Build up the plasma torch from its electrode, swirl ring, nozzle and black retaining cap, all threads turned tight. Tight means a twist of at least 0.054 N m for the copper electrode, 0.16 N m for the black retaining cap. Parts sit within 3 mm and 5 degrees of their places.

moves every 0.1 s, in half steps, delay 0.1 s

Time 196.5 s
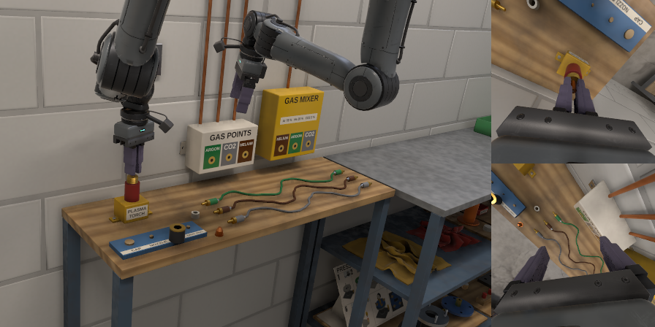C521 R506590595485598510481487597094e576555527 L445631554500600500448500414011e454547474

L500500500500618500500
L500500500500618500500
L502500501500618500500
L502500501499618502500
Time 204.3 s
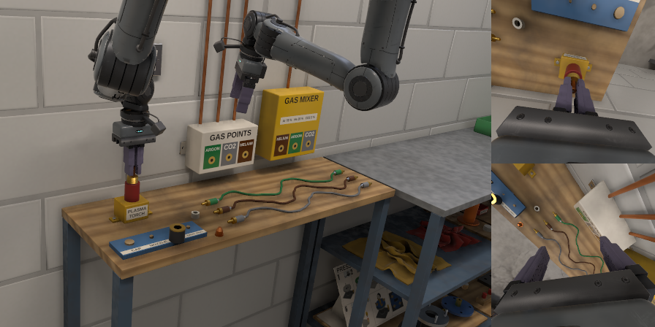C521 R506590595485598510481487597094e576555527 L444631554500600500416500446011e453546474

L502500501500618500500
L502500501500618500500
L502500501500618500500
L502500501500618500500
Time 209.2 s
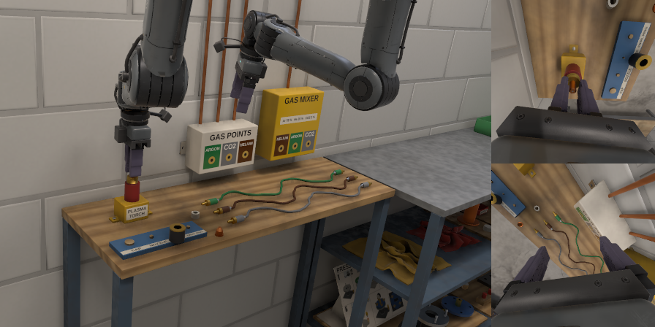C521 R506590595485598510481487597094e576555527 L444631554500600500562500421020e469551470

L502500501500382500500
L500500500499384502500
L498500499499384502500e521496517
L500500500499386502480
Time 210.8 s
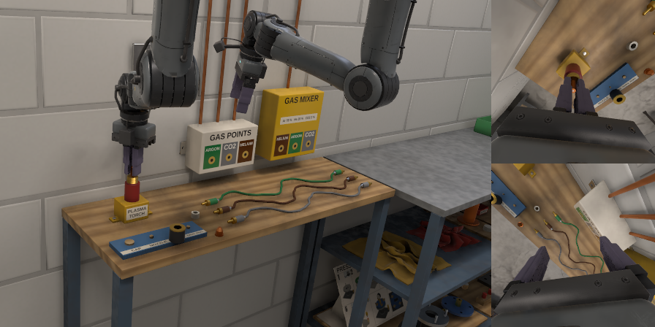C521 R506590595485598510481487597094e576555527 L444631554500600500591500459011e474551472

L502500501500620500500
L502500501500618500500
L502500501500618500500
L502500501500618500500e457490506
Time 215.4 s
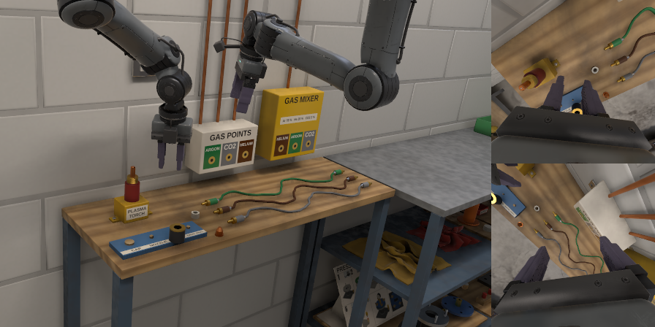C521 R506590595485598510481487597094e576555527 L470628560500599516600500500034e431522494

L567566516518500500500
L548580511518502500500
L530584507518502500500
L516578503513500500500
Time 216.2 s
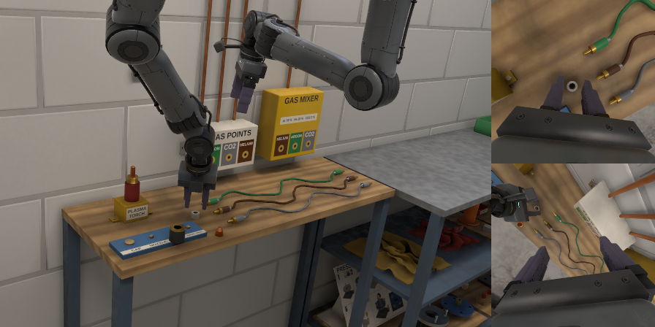C521 R506590595485598510481487597094e576555527 L485654564500594533600500499034e453536494

hold
hold
L500506500
L500514500
L501522498
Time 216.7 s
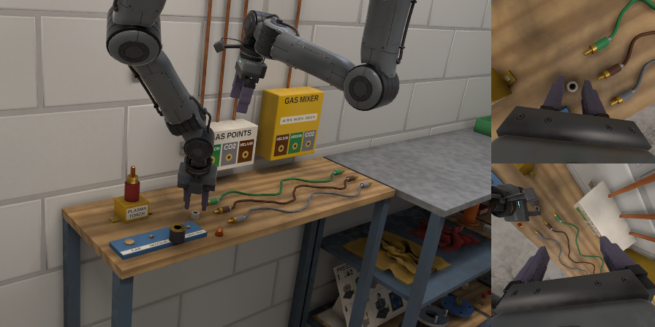C521 R506590595485598510481487597094e576555527 L485655564500594534600500499034e454536494

L498524499
L500518500
L500510500
L500504500501502503500
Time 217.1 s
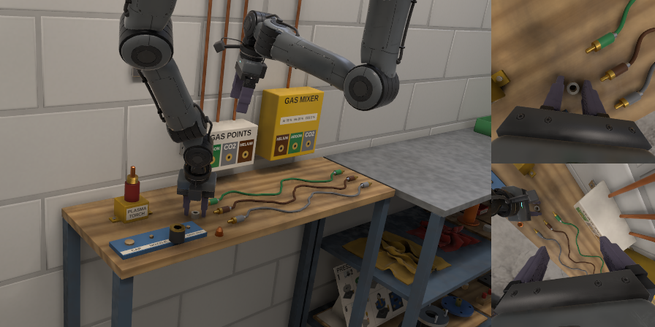C521 R506590595485598510481487597094e576555527 L485660564501594534600500499034e460538495

hold
L500500500500500500500
hold
L500500500500500500478
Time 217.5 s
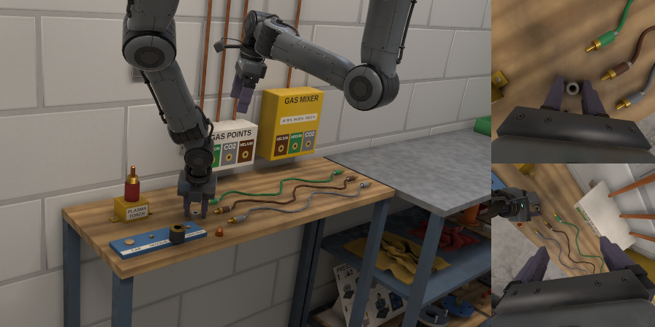C521 R506590595485598510481487597094e576555527 L485660564500594534600501498034e461538495

L500500500
hold
hold
hold
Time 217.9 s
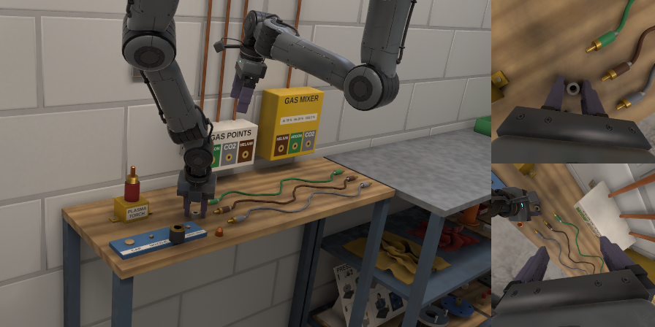C521 R506590595485598510481487597094e576555527 L485660564500594534600501498025e461538495

hold
L500498500
L500492500
L500482500500498500500
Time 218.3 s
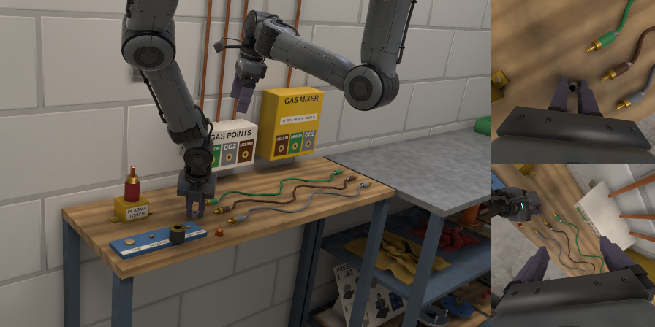C521 R506590595485598510481487597094e576555527 L485660564500594534600501498021e460538495

L492462498500492500500
L485440495498488499500
L466422493498482499500
L451414492498476499500
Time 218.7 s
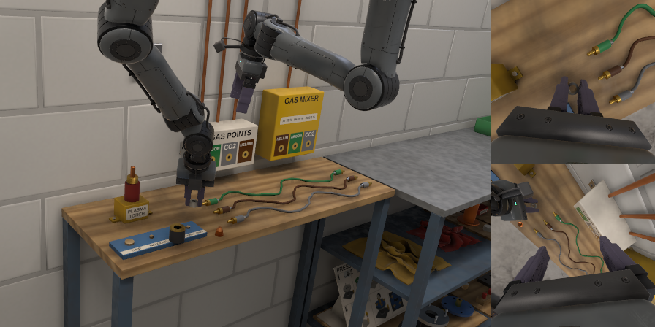C521 R506590595484598510481487597094e576555527 L483649563498594534600500505021e450536493

L433414488500472500500
L421420485500472500500
L414432481500474500500
L409442482500474500500
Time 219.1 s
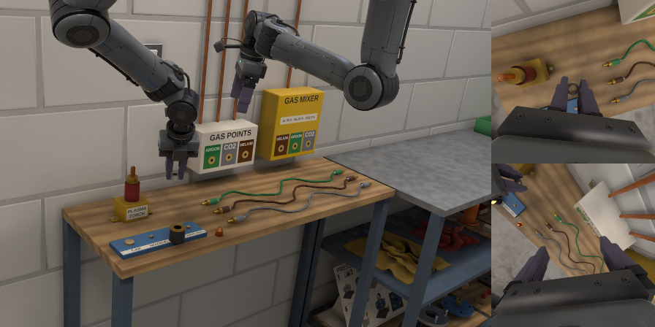C521 R506590595484598510481487597094e576555527 L468631560491594533597500526021e432530485

L407452481500474500500
L411464482500476500500
L432484485500482500500
L454500489500488500500
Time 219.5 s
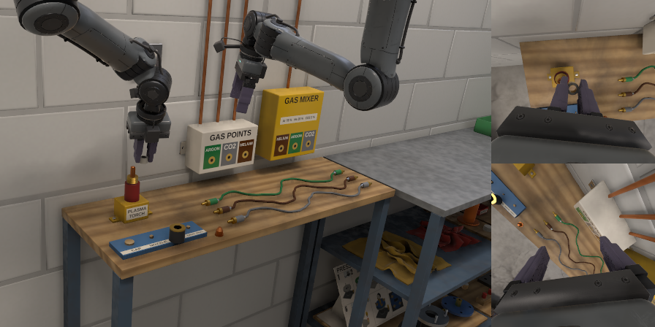C521 R506590595484598510481487597094e576555527 L448621556485594531590500543021e420524476

L478510496500492500500
L492512498
hold
hold
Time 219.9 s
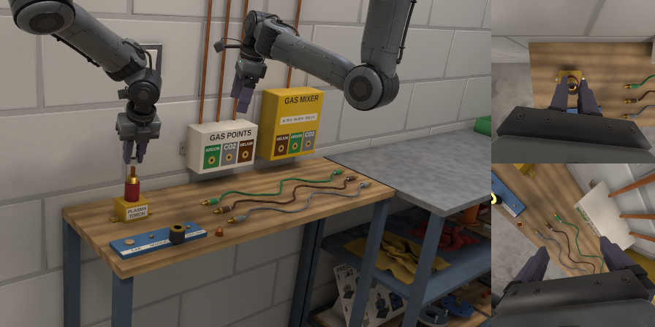C521 R506590595485598510481487597094e576555527 L444623555484594530588500547021e419524474

hold
L500502500
L500506500
L501508498499506502500
L501508498501512503500
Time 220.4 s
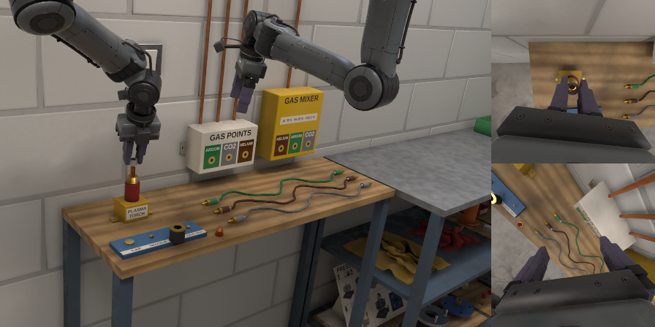C521 R506590595485598510481487597094e576555527 L444624555484594530588500547021e419524474

L502506501502520501500
L502506501500528500500
L499504502500530500500
L500504500500528500500
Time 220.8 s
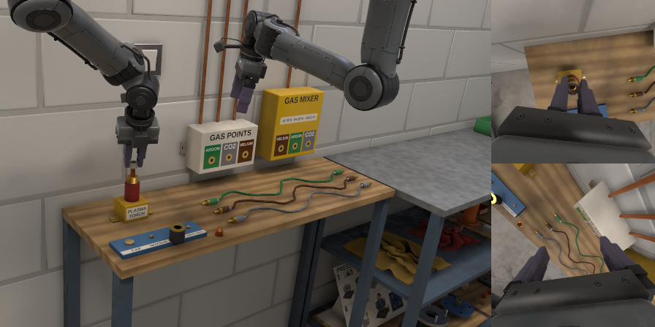C521 R506590595485598510481487597094e576555527 L444625555488594533594501533021e418523474

L501506498501522498500
L500508500500512500500
L500512500498504499500
L501512498498502499500
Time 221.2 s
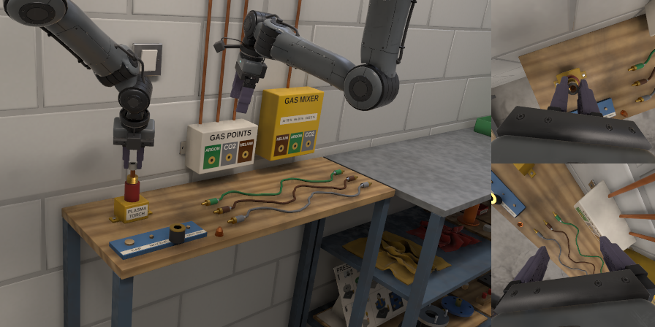C521 R506590595485598510481487597094e576555527 L444626555493593535598500518021e416521474

L500512500500502500500
L500512500500502500500
L500510500500504500500
L500510500
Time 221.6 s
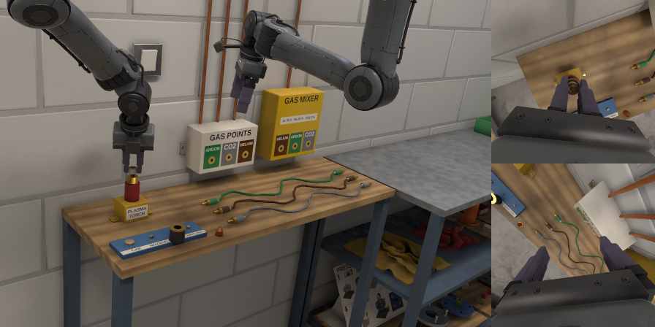C521 R506590595485598510481487597094e576555527 L444629555494594534599500516021e417522475

L500510500500502500500
L500510500
L500506500500502500500
hold
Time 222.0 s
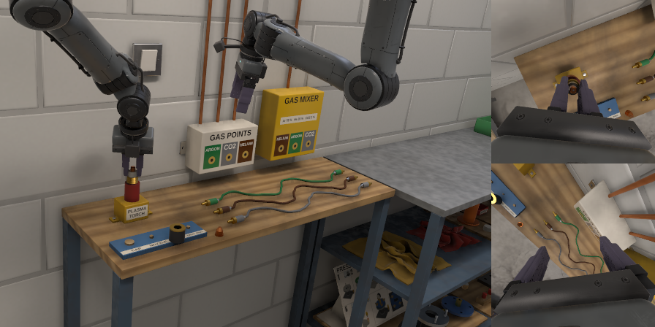C521 R506590595485598510481487597094e576555527 L444631555495594535599500514021e418522475

hold
L500500500
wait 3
L500500500500500500512
hold
hold
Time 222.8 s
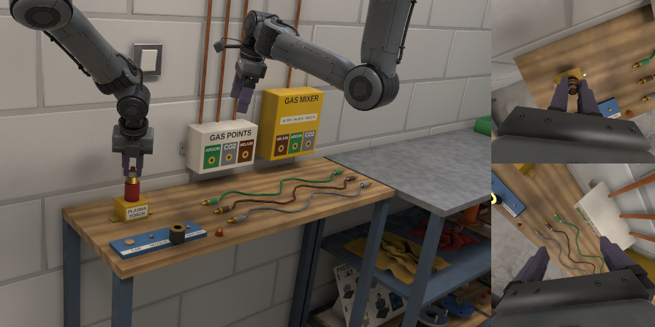C521 R506590595485598510481487597094e576555527 L444631555495594535599500514021e418522475

hold
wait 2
L500498500
L500494500
L500486500
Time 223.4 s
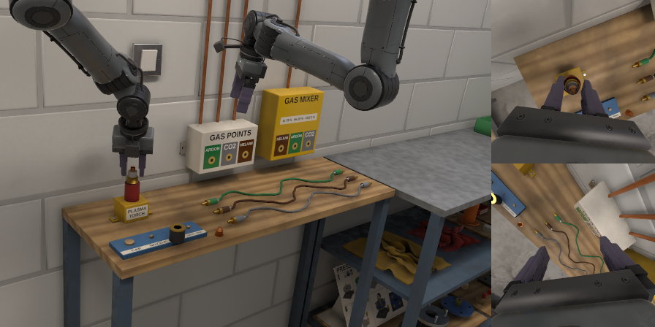C521 R506590595485598510481487597094e576555527 L444631555495594535599500514033e418522475

L503476499
L510470498
L528472493500504500500
L552482489499508502500
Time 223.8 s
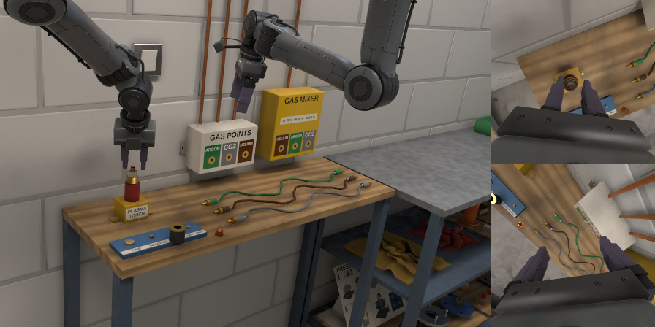C521 R506590595485598510481487597094e576555527 L445627555495594535599500514033e416520474

L578500486499510502500
L595514481498512499500
L601522477498514499500
L601526479500516500500
